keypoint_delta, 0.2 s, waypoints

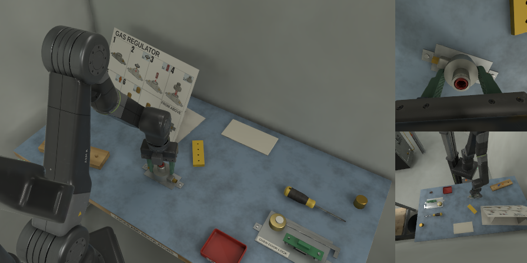R -121 969 725, 0 100 -1, 99 0 -15, 58. Base. Camera 1010, 0 73 68, 100 0 0

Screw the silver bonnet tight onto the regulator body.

R501500501486499501512499498
